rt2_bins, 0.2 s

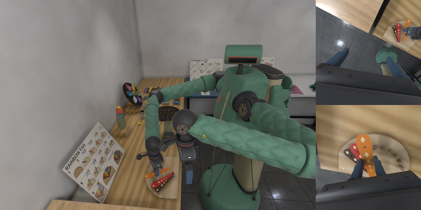R 669 351 82, 0 0 -100, 26 -97 0, 30. L 556 616 382, 0 0 -100, 0 -100 0, 110. Base. Camera 668 1115 934, -5 -88 -47, -99 9 -7

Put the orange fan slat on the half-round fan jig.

0 128 128 122 128 128 128 193 128 128 128 128 128 128 0 128 128 128
